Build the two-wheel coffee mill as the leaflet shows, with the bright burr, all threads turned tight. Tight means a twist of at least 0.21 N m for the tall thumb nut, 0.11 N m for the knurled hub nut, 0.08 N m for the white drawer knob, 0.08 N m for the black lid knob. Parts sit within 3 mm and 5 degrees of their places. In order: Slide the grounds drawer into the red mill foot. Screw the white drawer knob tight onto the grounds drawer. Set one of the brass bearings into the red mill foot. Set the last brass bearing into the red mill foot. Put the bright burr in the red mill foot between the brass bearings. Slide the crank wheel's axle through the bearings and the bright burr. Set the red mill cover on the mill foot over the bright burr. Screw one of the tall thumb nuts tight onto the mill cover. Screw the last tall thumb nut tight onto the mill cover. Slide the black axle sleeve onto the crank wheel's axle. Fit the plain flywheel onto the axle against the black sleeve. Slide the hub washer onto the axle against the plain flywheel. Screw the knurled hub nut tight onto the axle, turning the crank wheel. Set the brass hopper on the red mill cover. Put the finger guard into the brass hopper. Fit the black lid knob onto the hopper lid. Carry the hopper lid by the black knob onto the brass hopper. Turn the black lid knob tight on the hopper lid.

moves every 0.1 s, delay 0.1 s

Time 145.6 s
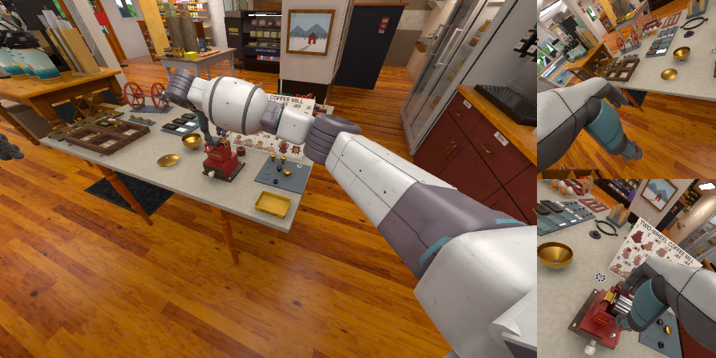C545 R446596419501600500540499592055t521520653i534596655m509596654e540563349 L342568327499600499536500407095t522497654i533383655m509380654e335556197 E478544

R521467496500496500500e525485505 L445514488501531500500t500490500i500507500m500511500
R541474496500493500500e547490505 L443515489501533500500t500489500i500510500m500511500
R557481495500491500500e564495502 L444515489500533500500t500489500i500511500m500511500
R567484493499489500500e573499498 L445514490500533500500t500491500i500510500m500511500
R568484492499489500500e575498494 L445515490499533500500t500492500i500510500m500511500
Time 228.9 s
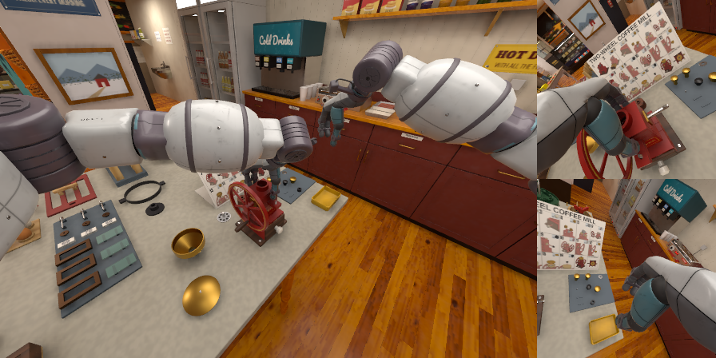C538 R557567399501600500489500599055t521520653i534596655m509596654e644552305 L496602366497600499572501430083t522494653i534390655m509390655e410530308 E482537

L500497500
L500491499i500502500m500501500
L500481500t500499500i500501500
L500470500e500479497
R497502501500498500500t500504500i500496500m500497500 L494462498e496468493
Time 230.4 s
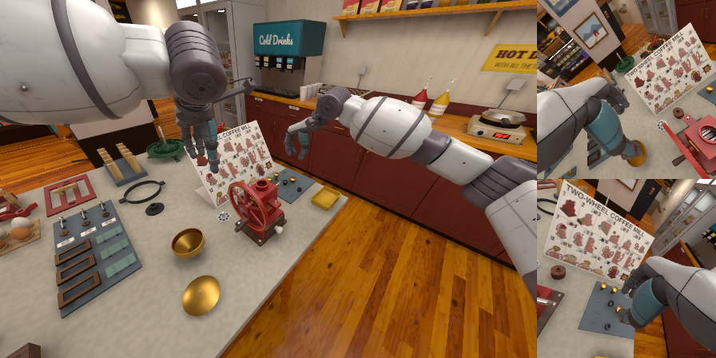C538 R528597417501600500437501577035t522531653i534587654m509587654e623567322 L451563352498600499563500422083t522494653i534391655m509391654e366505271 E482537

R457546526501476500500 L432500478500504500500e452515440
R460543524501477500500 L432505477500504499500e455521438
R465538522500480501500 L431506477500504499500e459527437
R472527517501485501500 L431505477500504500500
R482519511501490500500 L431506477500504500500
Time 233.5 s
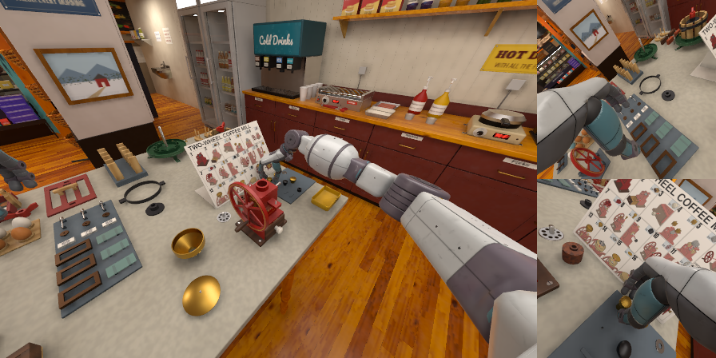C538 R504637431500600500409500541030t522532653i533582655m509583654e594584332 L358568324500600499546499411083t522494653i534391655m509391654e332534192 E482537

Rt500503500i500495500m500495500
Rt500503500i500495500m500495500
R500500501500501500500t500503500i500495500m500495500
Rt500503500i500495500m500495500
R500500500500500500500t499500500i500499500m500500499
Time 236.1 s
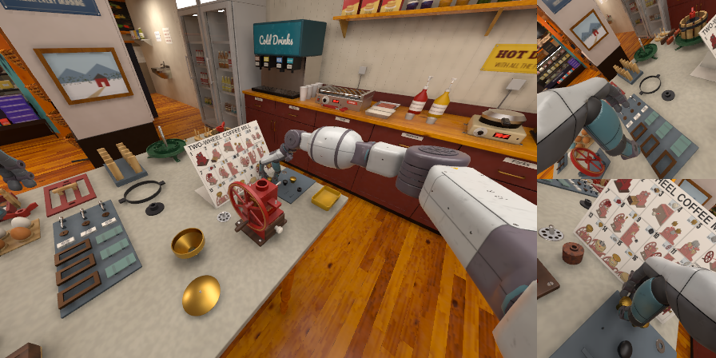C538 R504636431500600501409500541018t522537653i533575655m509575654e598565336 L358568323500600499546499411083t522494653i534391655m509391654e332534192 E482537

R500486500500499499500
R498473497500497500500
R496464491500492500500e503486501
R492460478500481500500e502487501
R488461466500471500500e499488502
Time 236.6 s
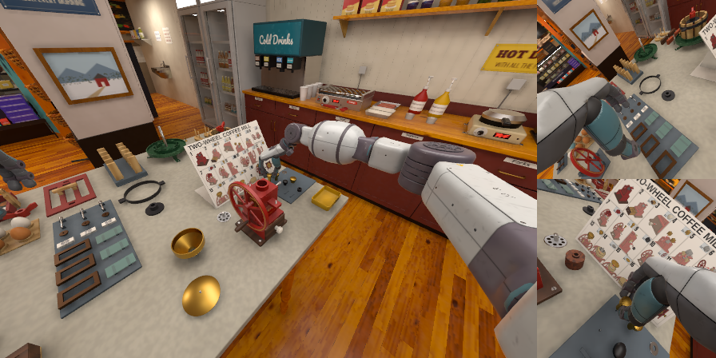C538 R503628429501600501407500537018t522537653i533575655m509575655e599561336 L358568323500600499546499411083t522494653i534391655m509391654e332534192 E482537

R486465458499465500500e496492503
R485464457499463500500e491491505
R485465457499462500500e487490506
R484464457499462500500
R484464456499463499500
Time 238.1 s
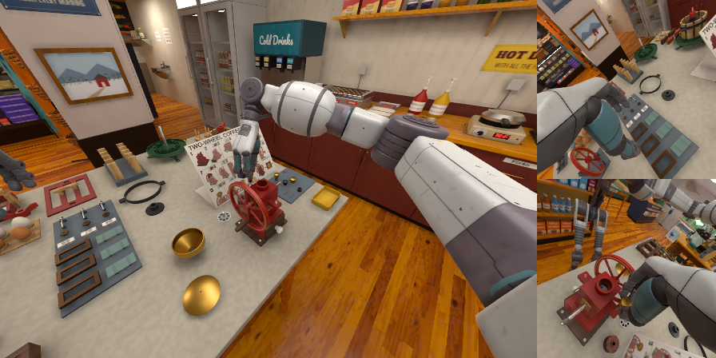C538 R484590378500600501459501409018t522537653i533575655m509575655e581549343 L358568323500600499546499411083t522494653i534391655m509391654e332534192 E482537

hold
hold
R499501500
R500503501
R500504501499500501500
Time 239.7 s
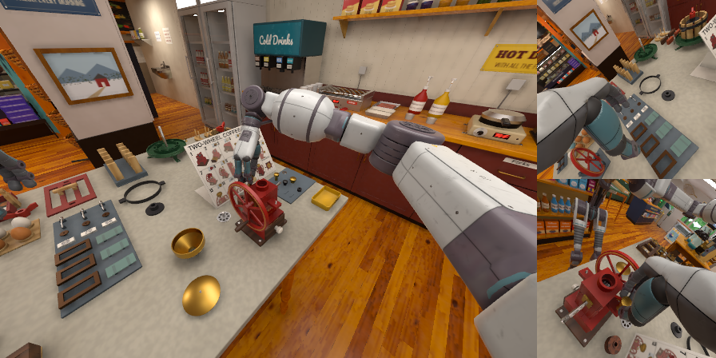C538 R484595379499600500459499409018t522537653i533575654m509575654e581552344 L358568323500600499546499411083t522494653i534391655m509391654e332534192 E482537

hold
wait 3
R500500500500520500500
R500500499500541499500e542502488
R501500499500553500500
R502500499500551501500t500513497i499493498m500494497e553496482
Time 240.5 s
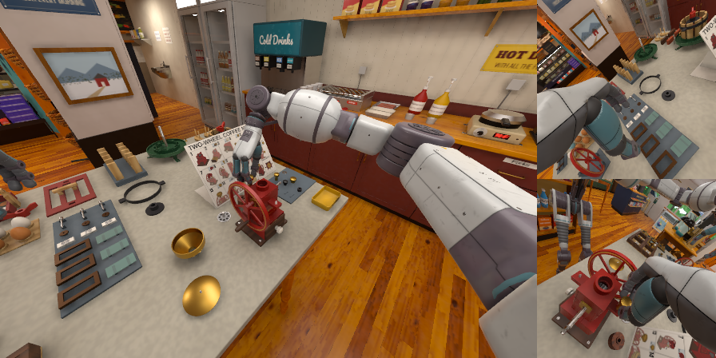C538 R484595379501600500431501428018t522537653i533575654m509575654e593553340 L358568323500600499546499411083t522494653i534391655m509391654e333534192 E482537

R501500499500534501500t501504499i500498499m500498499
R501500500500515501500t501500500i500501500m500499500
R500500500t502499500m500499500
R500500500500498501500t502499500i500501500m500500499
R501500500500487501500i500501500
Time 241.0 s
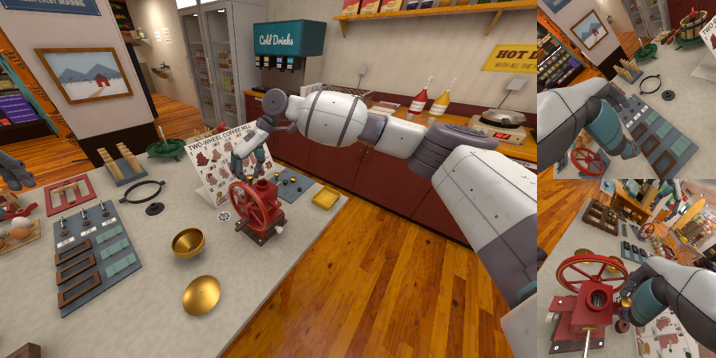C538 R485595379500600500408500460021t521535653i534576655m509577655e602552336 L358568323500600499546499411083t522494653i534391655m509391654e333534192 E482537

R501501500500475500500t501497500i500503500m500503500
R500501500500468500500t501496500i500505500m500504500e469502511
R498500501500469500500t500498500
R496498505496479503500i500502500
R493497508493491505500t500501500i500502500m500503500
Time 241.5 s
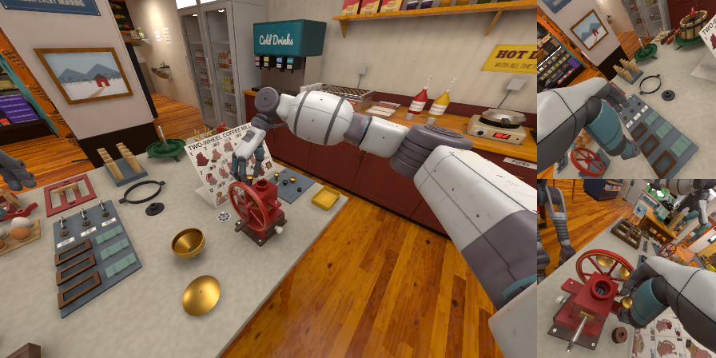C538 R485595379499600500430499429029t522532653i534581655m509581654e592553340 L358568323499600499546499411083t522494653i534391655m509391654e332534192 E482537

R487498506494499503500t499501500m500502500
R485499498
R501499485499500500500e510499497
R524499478500500500500e534500490
R535499492e533499490
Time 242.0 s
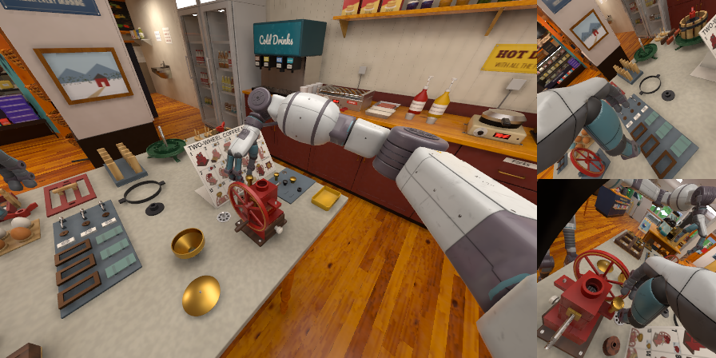C538 R482594377494600493436491424034t515528653i534583655m509583654e590555340 L358568323500600499546499411083t522494653i534391655m509391654e333534192 E482537

R529500511t508508500e515501495
R502499529e484497505
R475502530t501501500e463497511
R465503513m499488497e468498509
R472504491t499499500m499489497e488501503
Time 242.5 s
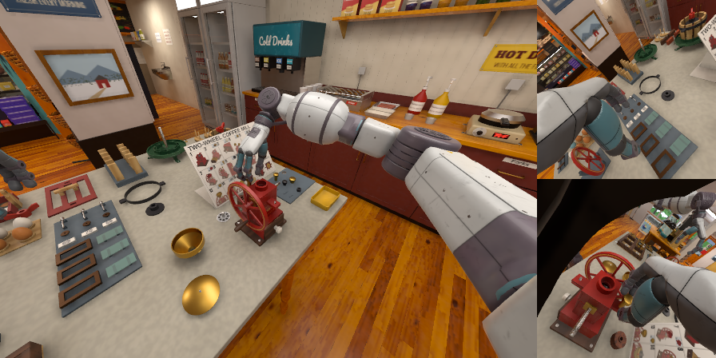C538 R484594384494599492437490423034t522534653i536591656m509586655e583555343 L358568324499600499546500411083t522494653i534391655m509391654e332534193 E482537

R500503473i498494499m500498500e518503495
R526497470i500499500e538501489
R537497489m500502501e534500490
R528499511t507507499
R500500530m500501500
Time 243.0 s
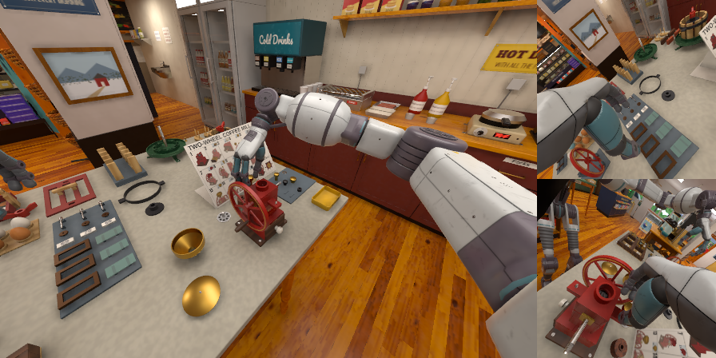C538 R488594376494600493436491423031t521531653i534583655m509582655e593555340 L358567323499600499546500411083t522494653i534391655m509391654e332534192 E482537

R474502531t500501500
R465503513m499489497e468498509
R473504491m499491498e488498503
R501502473i498494498m500498499e518501495
R526498470i499499500m500501500e537502489
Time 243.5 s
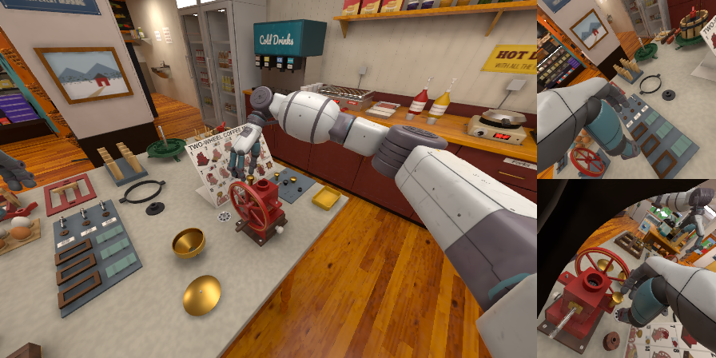C538 R480595380495600492436491423029t521533653i534584655m509582654e586555342 L358568323500600499546499411083t522494653i534391655m509391654e333534191 E482537

R536498489e535502489
R527499511t507506499e513501496
R500501530e484498505
R474502531t501501500e463496511
R465503513m498488498e466499510
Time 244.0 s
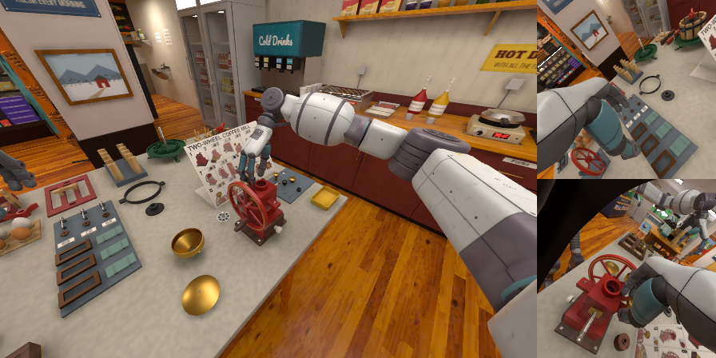C538 R487594382493599492437490423035t522533653i534584655m510594657e587555342 L358567324499600499546500411083t522494653i534391655m509391654e332534193 E482537

R473503491m499490498e488501503
R500502473i499493498m500498499e518502495
R526497470i500498499m500501500e538501489
R536497489t501500500i501500500e533501490
R528499511t506506499e515500495
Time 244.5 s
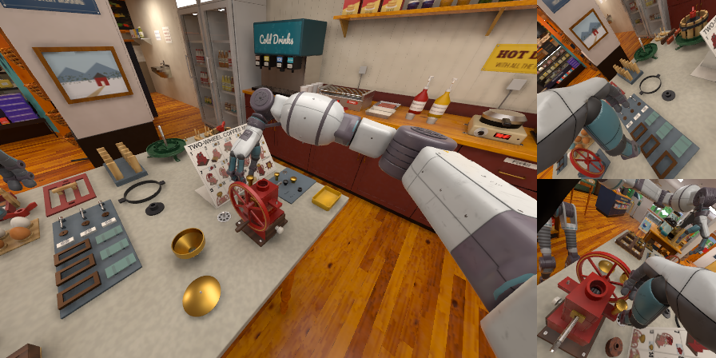C538 R484594376495600493436492424034t516527654i533582654m509582654e590555340 L358568323500600499546499411083t522494653i534391655m509391654e333534191 E482537

R500500530i500501500e484498505
R476502533e463497511
R474503525m499488497
Rm500490497
R500504506t500500501i498490499m500498500
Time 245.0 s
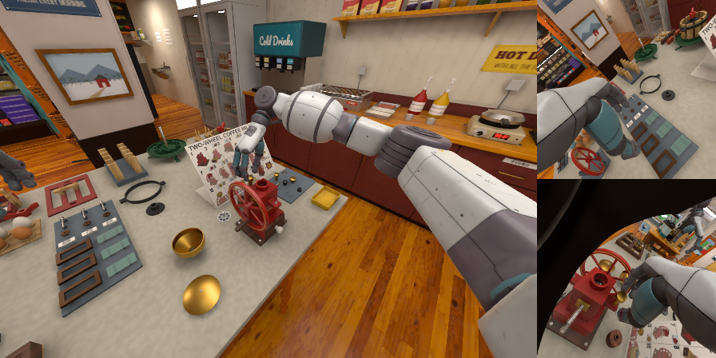C538 R483594386494599492436490423033t522533653i535591655m509583654e584555343 L358568324500600499546499411083t522494653i534391655m509391654e333534192 E482537

Ri499489499m500501501
Ri499487499m500502501
Ri499485498
R498503495i499485497
R489503484i499485497
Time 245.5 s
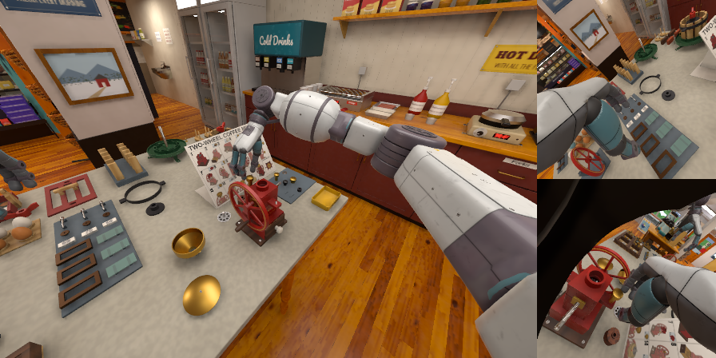C538 R483594386494600492436490424032t522533654i534589656m509583655e583555343 L358568324500600499546500411083t522494653i534391655m509391654e333534192 E482537

R495503473i499487497
R515501467i500493498e531502491
R531499479i501504501e538499489
R533499501t506505499i501508502e524498493
R514500522i501509502e499499500
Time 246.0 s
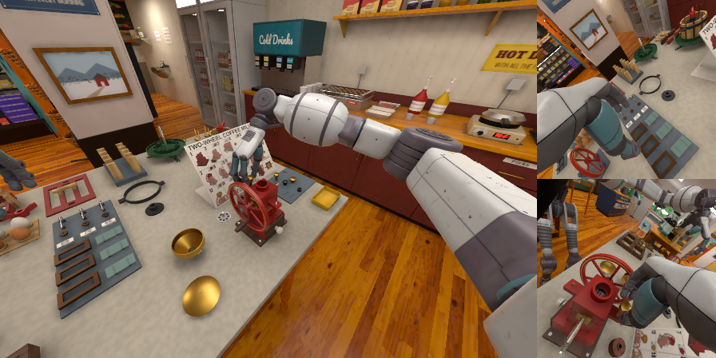C538 R487595375494600493436491424028t520531654i533576653m509583655e594555339 L358568323500600499546499411083t522494653i534391655m509391654e332534192 E482537

R487500534e470497509
R468502523t499500500e462498511
R466502501m498486496e475500507
R485503481i497491498m499495498e503502499
R514500468i499497499m500499500e531503491
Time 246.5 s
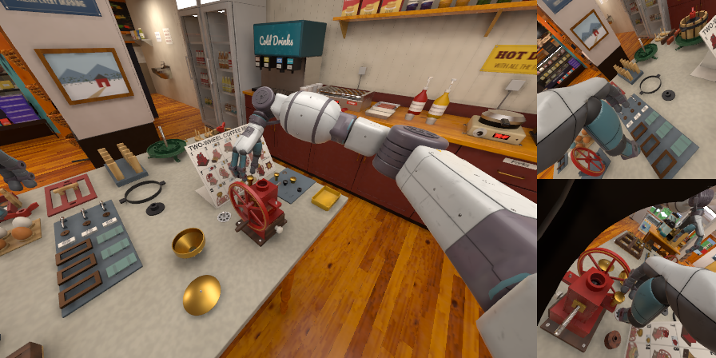C538 R480595382495600492436490424030t521533653i534584655m509582654e585555342 L358568323500600499546499411083t522494653i534391655m509391654e333534192 E482537

R533497478m501502501e539501488
R535499500t506504500e526500492
R514499522t505506499m500501500
R485500534t501501500
R466502524m499493498
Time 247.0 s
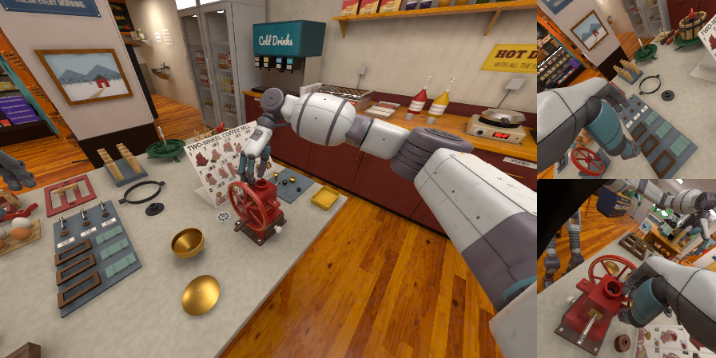C538 R489594380494600493437490423034t522533653i533583654m511593657e589555342 L358567323499600499546500411083t522494653i534391655m509391654e331534193 E482537

R466504501m498487497e476499506
R486506480m500496499e503500499
R514501468m500499500e531501491
R533497478m500501500e538501489
R535498500e526501492
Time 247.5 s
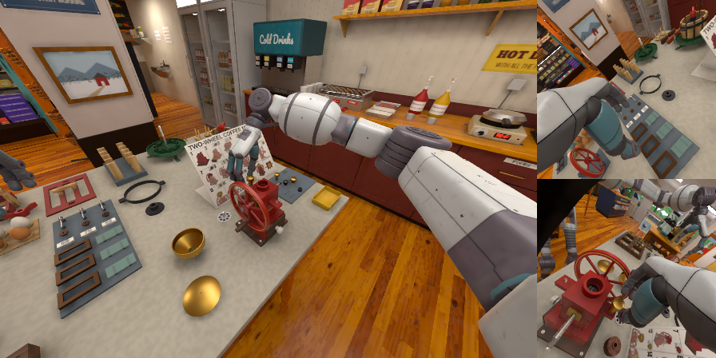C538 R484595376495600493436491424036t515526654i534583654m509582654e592555340 L358568323500600499546499411083t522494653i534391655m509391654e333534192 E482537

R514499522t505506499e499499500
R485501534t501502499e470498509
R467503524t500501500e462498511
R466505501t499499500m499489497e475500507
R485507479m500497499e503503499
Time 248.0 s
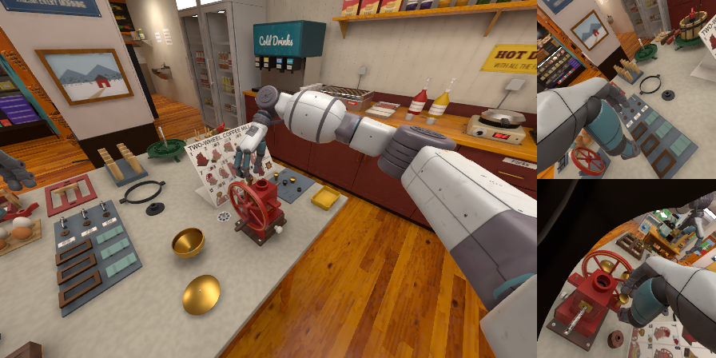C538 R484593384493599492437490423031t522533653i534585654m509585655e585555343 L358568324499600499546500411083t522494653i534391655m509391654e332534193 E482537

R513504468i500501501m500500501e530504491
R533497479m500501501e539500488
R535498500t506504500e526500492
R515499521t505506500e498499501
R485501534t501502500e470498509
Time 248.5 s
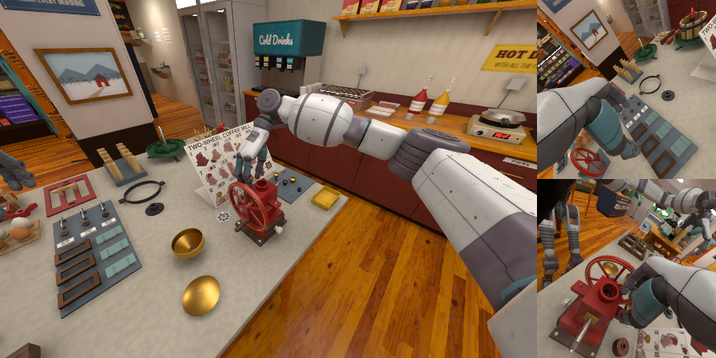C538 R490594378494600493436491424032t521532653i534584655m509585655e593555340 L358567323499600499546500411083t522494653i534391655m509391654e332534193 E482537

R466502524e462497511
R466504501m499487497e475500507
R485504480i498493499m500496499e503502499
R514500469m500499500e530502491
R533497479i500499500m500501500e537501489
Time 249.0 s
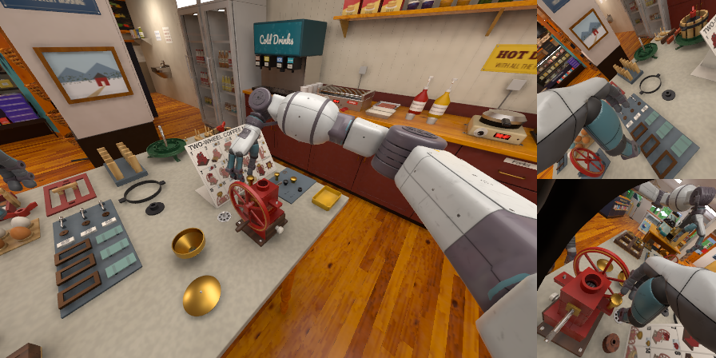C538 R480595380495600492436491423029t522533653i534584655m509582654e585555342 L358568323500600499546499411083t522494653i534391655m509391654e333534191 E482537

R535498501t506504500e525501492
R515500521t506506500i500501500e498501501
R486500533t501501500e471497509
R467502524e462497511
R465503502m498487497e475498507
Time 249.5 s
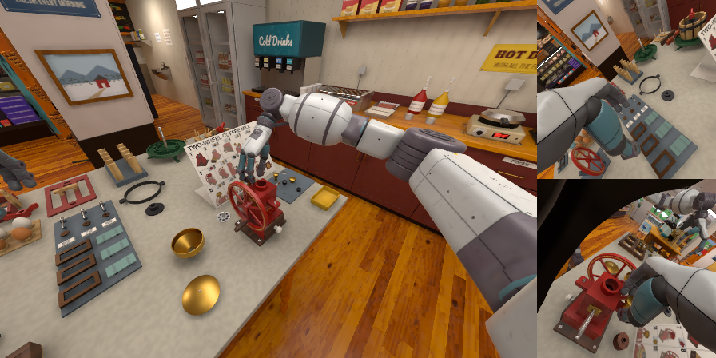C538 R488594382493599492437490423035t522533653i534583655m511594657e589556342 L358567324499600499546500411083t522494653i534391655m509391654e332534193 E482537

R484506480i498496499m499496499e503503499
R513502468e531504491
R533497479i500499500m500501500e537502489
R535498501t506504500e525500492
R523499514t506506499e509500497
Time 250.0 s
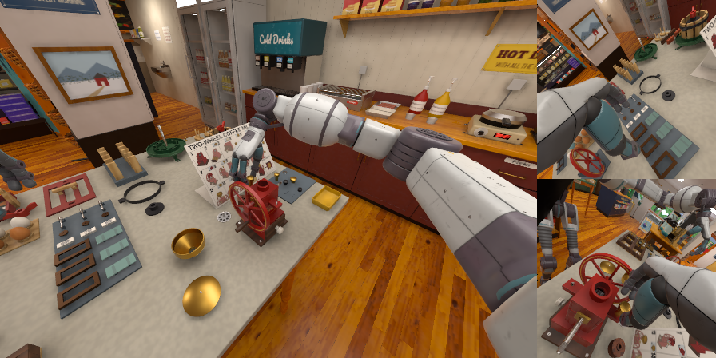C538 R486595375495600493436491423034t517528654i533583654m509582654e592556340 L358568323500600499546499411083t522494653i534391655m509391654e333534192 E482537

R509500514t501502500e501498500
hold
Rm499492498
Rm498490498
R498502506m498489498
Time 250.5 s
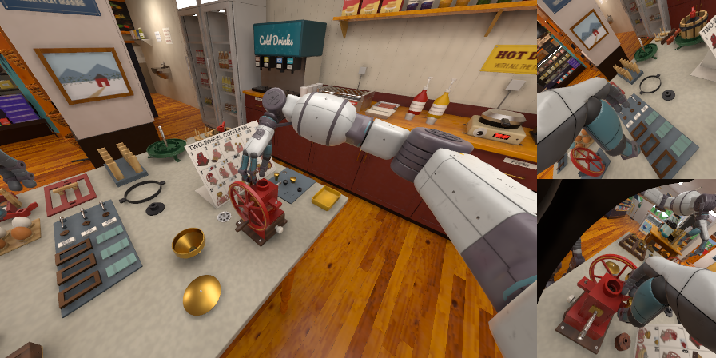C538 R491594379494600492437490423033t522533653i533583655m510590656e595555340 L358568323500600499546499411083t522494653i534391655m509391654e333534192 E482537

R485502517m498487497
R470502525m498486497
R463504514m497482496
R471507491m499486496e488500503
R497508473m500502500e520501494
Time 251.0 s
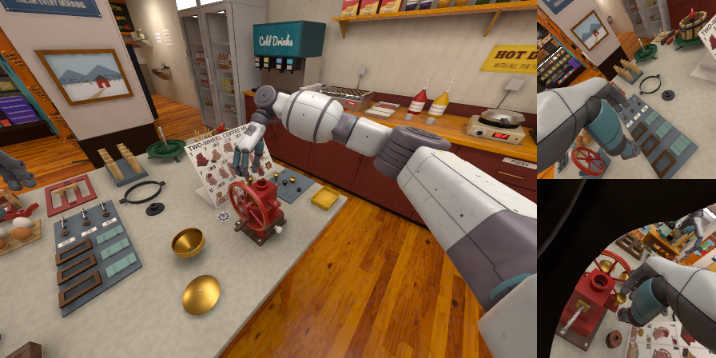C538 R481593383494599492437490423025t522533654i534581654m508577653e583556343 L358568323500600499546500411083t522494653i534391655m509391654e332534192 E482537

R524500470i500501500m501507502e538500489
R536497489m501508502e533501490
R529498511t509506499e513500496
R502500528e485497505
R475501531t501501500
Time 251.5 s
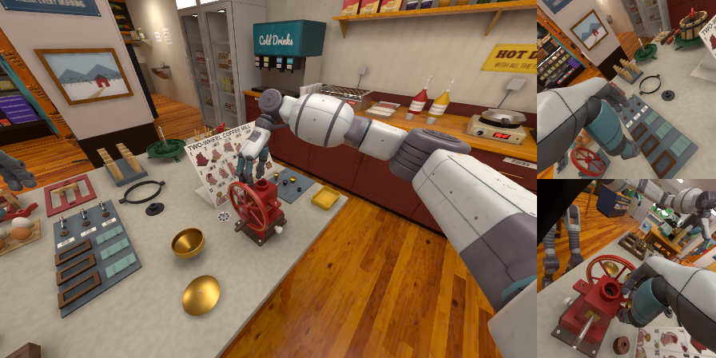C538 R490594379494600493436491424033t522533653i534583655m510590656e591555341 L358567324499600499546500411083t522494653i534391655m509391654e332534193 E482537

R464503514t499500500m498489497
R471505491m498489498
R497507473m499498500e517503495
R524499470e538500489
R536496489m500502500e534498490
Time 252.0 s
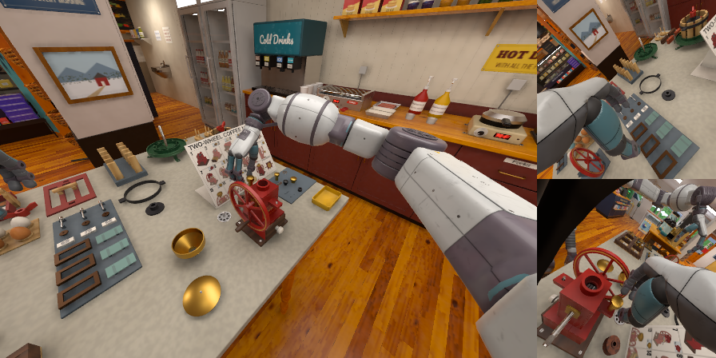C538 R480596378495600492436491423030t520532653i534583655m509581654e586556341 L358568323500600499546499411083t522494653i534391655m509391654e333534191 E482537

R529498510t509506500
R504500527i502498500
R478501530t501501500i501499500
R466502513m499488498e466497510
R472503491m500490498
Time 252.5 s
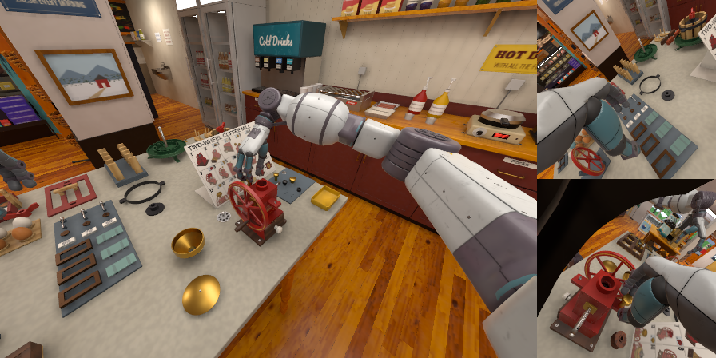C538 R484594384494599492437490423035t522533653i536591656m509586655e584556343 L358567324499600499546500411083t522494653i534391655m509391654e332534193 E482537

R497503474i498493499m500498500
R524499470i499498499m500501500
R536497490e533499490
R530498511t509506500i500501500e515497495
R504500527e485496505
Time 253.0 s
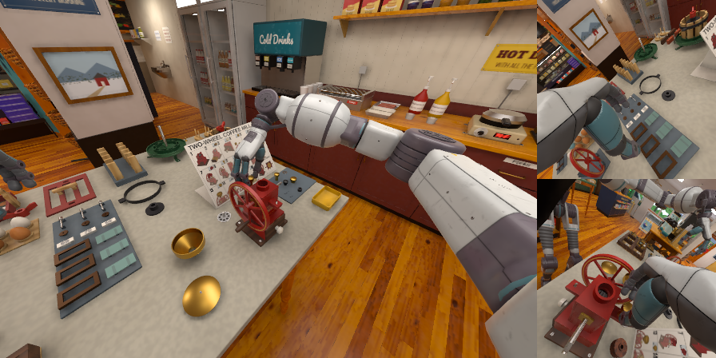C538 R488595377494600493436491424031t520531653i532583654m509583654e593555339 L358568323500600499546500411083t522494653i534391655m509391654e332534192 E482537

R477501530e464498511
R465503513m499488497e466499510
R471503492i498497500m500489497e487500503
R497504474i498493499m500498499e517503495
R524498471t499500500i499498500m500501500e538502489
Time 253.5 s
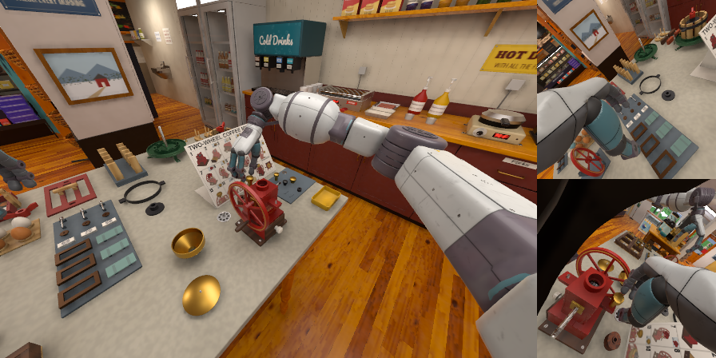C538 R480595380495600492436491423029t522533653i534584655m509582654e586555342 L358568323500600499546499411083t522494653i534391655m509391654e333534191 E482537

R536497489t501501500m500502501e535501489
R529498510t508506500i500501500e515499495
R504500527e484498505
R480501530t501501500e464498511
R476502513m499488497e475499507
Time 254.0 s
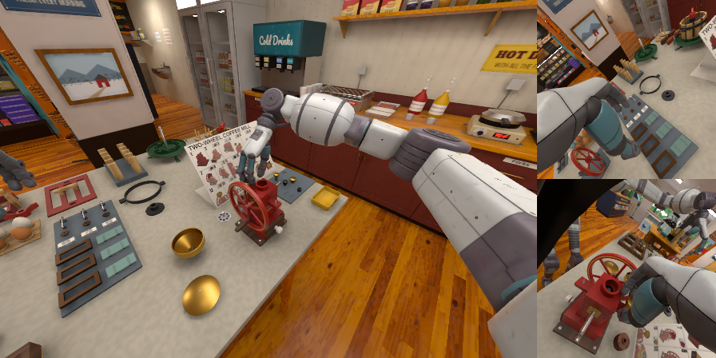C538 R487594382494600492436490423036t522533653i534584655m510594657e587555342 L358567324499600499546500411083t522494653i534391655m509391654e332534193 E482537

R487503494i498496499m499489497e499500500
R498504488501505499500i498492499m500497499
R503500492501508499500i499494499m500501500
R504499494505506497500i500499500
R503503493508499494500
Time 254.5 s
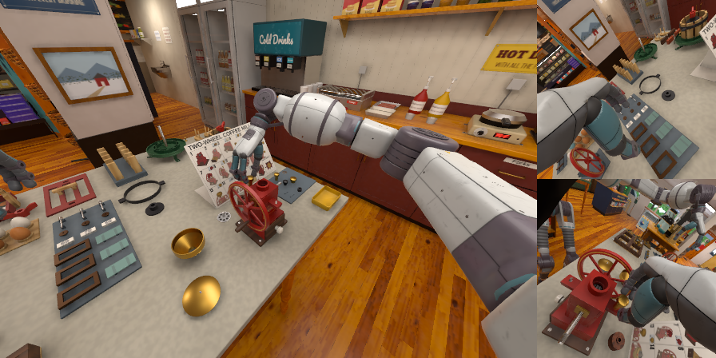C538 R484595380495600493431492428029t522533653i533582654m509582654e590555341 L358568323500600499546499411083t522494653i534391655m509391654e332534192 E482537

R501504495507481495500
R499503498503466498500t499502500i500499500m500499500e468494509
R498501501500471500500t499505500i500496500m500496500
R499499501499486499500i500496500
R502500500500497499500t500505500i500496500m500496500
